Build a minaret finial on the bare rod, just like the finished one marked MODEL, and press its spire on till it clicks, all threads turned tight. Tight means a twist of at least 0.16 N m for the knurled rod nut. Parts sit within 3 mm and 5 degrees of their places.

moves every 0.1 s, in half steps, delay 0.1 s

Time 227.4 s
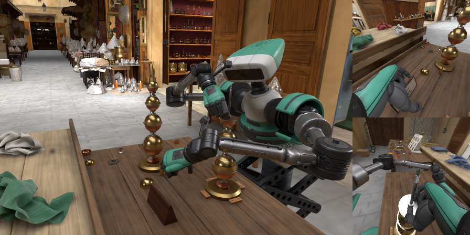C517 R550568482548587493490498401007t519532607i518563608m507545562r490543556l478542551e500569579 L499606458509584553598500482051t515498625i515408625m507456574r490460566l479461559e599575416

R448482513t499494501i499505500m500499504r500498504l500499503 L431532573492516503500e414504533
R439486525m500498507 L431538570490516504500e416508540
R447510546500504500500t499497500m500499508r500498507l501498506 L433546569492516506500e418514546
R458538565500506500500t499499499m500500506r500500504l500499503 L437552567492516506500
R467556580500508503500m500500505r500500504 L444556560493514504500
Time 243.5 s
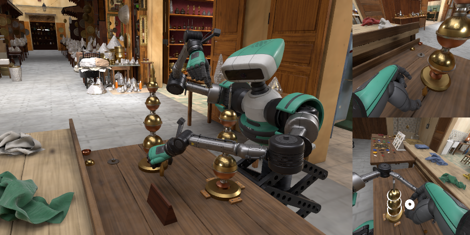C517 R534539502540591489470501405010t515529624i515564625m507545563r490543556l478542551e502555593 L486621500506582557599500490041t515492625i515415625m507457574r490460566l478461559e580577425

R525448418497494500500
R518458436
R512472459497498500500e517472466
R504486482
R501494496
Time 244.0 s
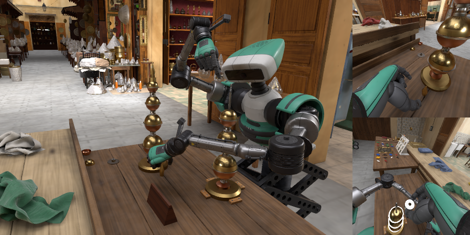C517 R539528485540591490474501403010t515529624i515565625m507545563r490543556l478542551e506543574 L486621500506582557599500490041t515492625i515415625m507457574r490460566l478461559e580577425

hold
hold
R517500497
R532502493
R544504490
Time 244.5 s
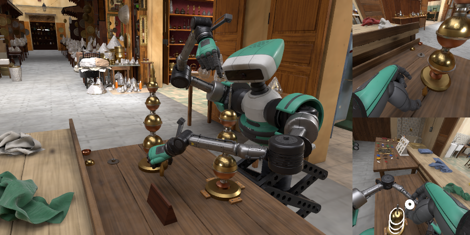C517 R542528484540591489474500403010t515529624i515564625m507545563r490543556l478542551e507542572 L486621500506582557599500490041t515492625i515415625m507457574r490460566l478461559e580577425

R544506490497500500500
R531512494
R514518497
R506520500
R503524500
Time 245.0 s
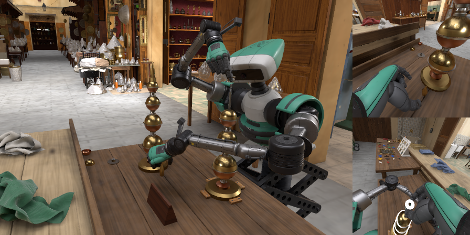C517 R549532482540591488474499403010t515529624i515565625m507545563r490543556l478542551e507543571 L486621500506582557599500490041t515492625i515415625m507457574r490460566l478461559e580577425

R500532500
R500544500
R500564500e486530520
R500578500
R500570503
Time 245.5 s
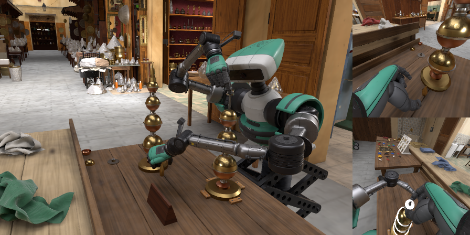C517 R549544482540591488474499403010t515529624i515565625m507545563r490543556l478542551e504549574 L486621500506582557599500490041t515492625i515415625m507457574r490460566l478461559e580577425

R500556503
R500538500
R501524501
R501510501
hold
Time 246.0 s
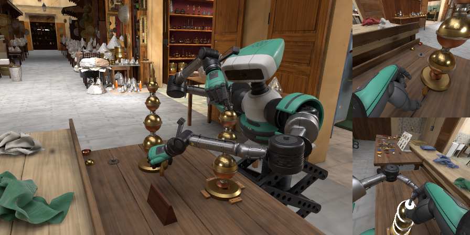C517 R549556483540591488474499403010t515530624i515565625m507545563r490543556l478542551e502556578 L486621500506582557599500490041t515492625i515415625m507457574r490460566l478461559e580577425

hold
R500498500t500508498i501491498 Lt500498500i500503500
Rt500503499i500497499 Lt500493500i500509500
R500496500t500499500i500501500 Lt500489500i500512500
R497496500t500499500i500501500 Lt500490500i500505500
R483492506t500498500i500502500 Lt500497500i500505500
R466488512t500498500i500502500 Lt500498500
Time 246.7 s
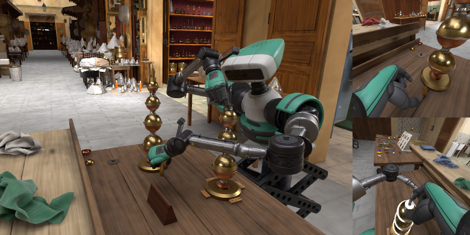C517 R549556482540591488474499403013t515528624i515566625m507545563r490543556l478542551e502557578 L486621500506582557599500490026t515482625i515425625m507457574r490460566l478461559e580577425

R451488522t500494500i500505500m500499502r500499501l500499501
R441490532500502500500t500489500i500511500m500499505r500499502l500498504 Lt500488498i501511498m500500498r500500498l501499499
R441500551501510501500t500485500i500515500m500499506r500498506l500499503 Lt500498500i500502500m499500500r500501500l500499500
R444512568500518500500t500487500i500512500m500500506r500499504l501498503 Li500498500r500500501
R447522583500526500500m500500506r500497504l501499504e505520600 Lm500500501r500500501l500500501
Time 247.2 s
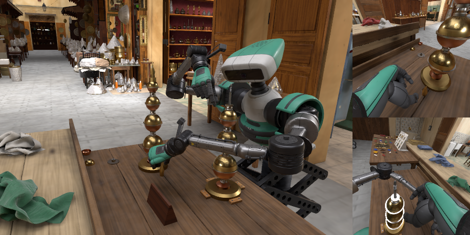C517 R536554490539591487471499404029t515517624i515578625m507544567r490542559l478540554e501559586 L486621500506582557599500490015t515475624i516433624m506457573r490460565l479461559e580577425

R446526590501530499500m500500505r500498503e515518610
R449528592503532500500r500499503l500501503
R449528592503532500500l500500502
R447528591501532501500r500501502 L500500500
R444528591500532500500
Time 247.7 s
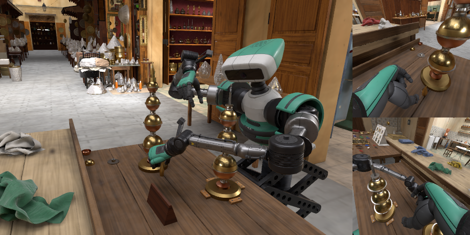C517 R520562515534591475443499418040t515509624i515584625m507544574r490539564l478539559e508567621 L486621500506582557599500490021t515479625i515428625m506457574r490460566l479461560e580577425

R446528592501532499500
R447528591503532500500
R447528591503532500500r500500501
R447528591500530500500
R444528588500532500500
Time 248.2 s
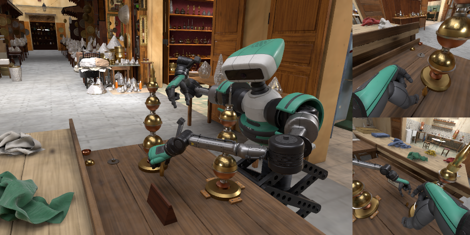C517 R506569537527591467423499436040t515509624i515584625m507544574r490540566l478539560e524568642 L486621500506582557599500490021t515479625i515428625m506457574r490460566l479461560e580577425

R441530585503532500500
R434534578503532500500e571484536
R429538570500532500500e553494524
R420542559500532500500e528496511
R414546547501534501500
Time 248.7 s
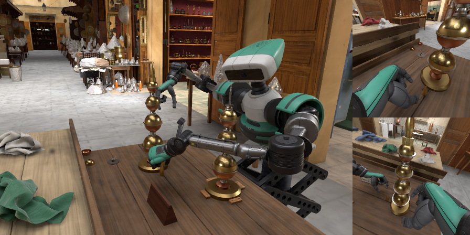C517 R489578558517590460408500461040t515509624i515584625m507544574r490540566l478539560e546564655 L486621500506582557599500490021t515479625i515428625m506457574r490460566l479461560e580577425

R411550533503534500500
R410550521501534501500
R407550509500534500500
R405550502500532500500
R405552497501532501500
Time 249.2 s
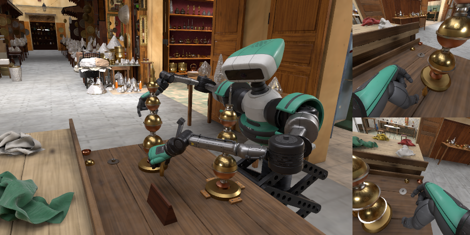C517 R464590566505590457400501491040t515509624i515584625m507544574r490540566l478539560e541566653 L486621500506582557599500490021t515479625i515428625m506457574r490460566l479461560e580577425

R405552494501534501500
R405552494500534503500
R405552494500534503500
R405550494501534501500
R405550494500534500500e443532438
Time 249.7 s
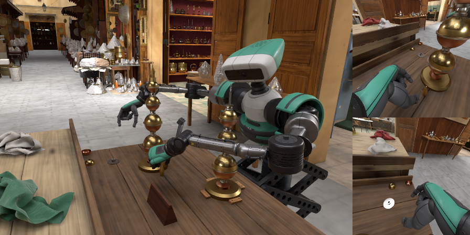C517 R435605566491590458403501523040t515509624i515584625m507544574r490540566l478539560e522577639 L486621500506582557599500490021t515479625i515428625m506457574r490460566l479461560e580577425

R405552494500534500500e447528434
R405550494500534503500e448528427
R407552492500534503500e448526418
R405550491500534503500
R408548491501534501500
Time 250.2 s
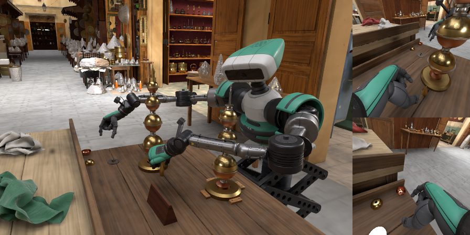C517 R409619565479591463414501551040t515509624i515584625m507544574r490540566l478539560e509584619 L486621500506582557599500490021t515479625i515428625m506457574r490460566l479461560e580577425

R415544492501532501500
R436534494500524503500
R459522493500516503500
R480510495
hold
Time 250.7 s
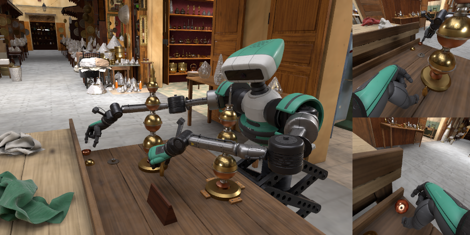C517 R392628565472591468426501567040t515509624i515584625m507544574r490540566l478539560e502585599 L486621500506582557599500490021t515479625i515428625m506457574r490460566l479461560e580577425

hold
hold
hold
hold
R500498497
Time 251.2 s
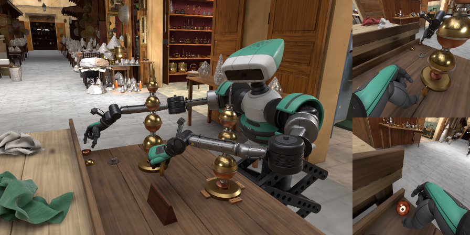C517 R391628564471590469427500568040t515509624i515584625m507544574r490540566l478539560e502585598 L486621500506582557599500490021t515479625i515428625m506457574r490460566l479461560e580577425

hold
R501498499
hold
hold
hold
R497508497
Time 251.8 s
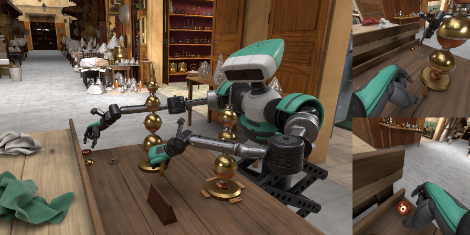C517 R391628564471590468427500568040t515509624i515584625m507544574r490540566l478539560e502585597 L486621500506582557599500490021t515479625i515428625m506457574r490460566l479461560e580577425

R494520494
R490530490500502500500
R490534490
R490530490
R493522493
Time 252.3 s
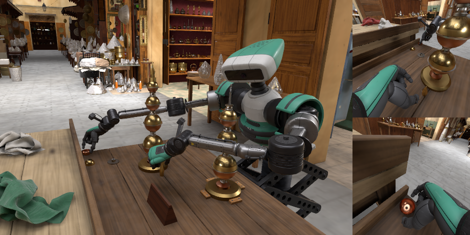C517 R389635562471590469427501569040t515509624i515584625m507544574r490540566l478539560e502586591 L486621500506582557599500490021t515479625i515428625m506457574r490460566l479461560e580577425

R496510496
hold
hold
hold
R501500501
Rt500503500i500497500
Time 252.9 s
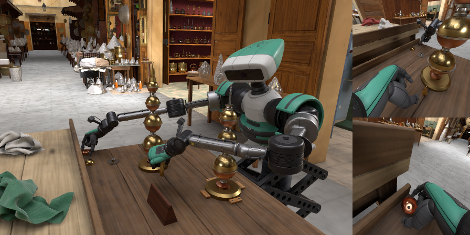C517 R388637561471590469427500569040t515509624i515584625m507544574r490540566l478539560e502586586 L486621500506582557599500490021t515479625i515428625m506457574r490460566l479461560e580577425

Rt500509500i500492500
Rt500512500i500488500
Rt500511500i500488500
Rt500509500i500495500
Rt501500500
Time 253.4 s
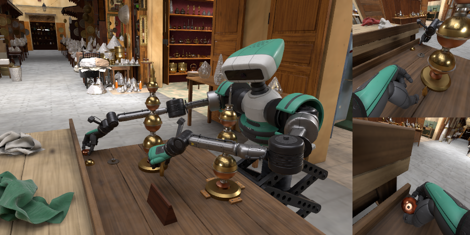C517 R388637561471590469427500569026t514518625i515574626m507544574r490540566l478539560e502587586 L486621500506582557599500490021t515479625i515428625m506457574r490460566l479461560e580577425

Rt501504499i501493498m500500499r500501498l501501499
Rt501508498i502488497m500500497r500500497l501500497
Rt501510498r500500497l501500497
Rt501513498i501489498m500500497r500500497l501500497
R500494500m500500497r500500497l501500497
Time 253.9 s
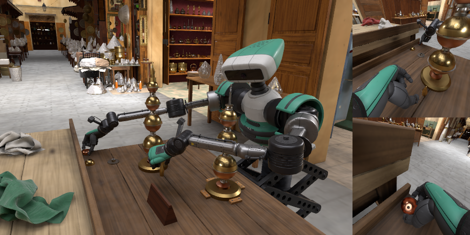C517 R388638561471590469427500569025t515518624i515572625m507544571r490540563l479539556e502587586 L486621500506582557599500490021t515479625i515428625m506457574r490460566l479461560e580577425

R501478499m500500497r500500497
R504460499m500500497r500500497l500500498
R520440500500498500500
R541426501500494500500m500500497r500501497l500501498
R564426501500486500500e517490609
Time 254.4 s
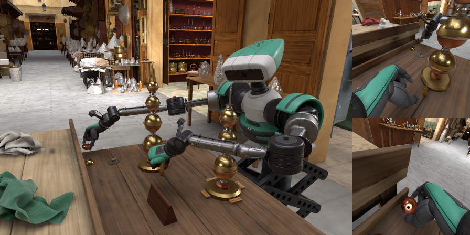C517 R391628561471590469427500568025t515518624i515573625m507544567r491540559l479539553e502585592 L486621500506582557599500490021t515479625i515428625m506457574r490460566l479461560e580577425

R583430498500476500500m500500497e527486613
R593436496500470497500m500501498r499501499l500501499e535488604
R595434498500468497500e536482592
R593436496499470499500e538478582
R593434496499470499500m500500499r500501499l500501499
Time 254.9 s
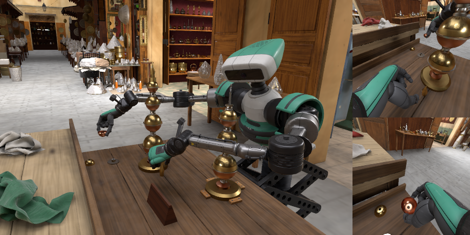C517 R416608560478590463412499548025t515518624i515573625m507545563r490541557l479541552e511581624 L486621500506582557599500490021t515479625i515428625m506457574r490460566l479461560e580577425

R593434496500468497500
R593434496500468497500
R593434496499470499500
R593434496499470499500
R593434496500470497500
